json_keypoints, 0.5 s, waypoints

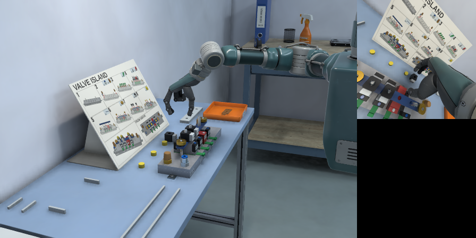R 605 -251 134, 0 0 -100, 100 10 0, 52, tips 15 14 124, 24 80 125, 6 80 125, -10 40 66, -21 39 59. Base. Camera 51 859 556, 42 -84 -34, -89 -45 -1
{"arm": {"points": [605.3, -251.4, 254.1, 569.2, -254.4, 134.2, 640.5, -247.3, 134.0], "thumb": [15.0, 13.6, 124.4], "index": [23.8, 80.2, 125.4], "middle": [6.5, 80.2, 125.3], "ring": [-9.9, 39.9, 65.8], "little": [-21.2, 39.3, 59.1]}, "base": [0.0, 0.0, 0.000]}

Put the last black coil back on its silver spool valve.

{"arm": {"points": [663.5, -290.8, 171.2, 628.8, -293.1, 50.9, 700.3, -286.5, 51.6], "thumb": [15.1, 13.7, 124.4], "index": [23.8, 80.4, 125.4], "middle": [6.4, 79.9, 125.2], "ring": [-10.0, 39.9, 65.4], "little": [-21.7, 39.4, 58.6]}}
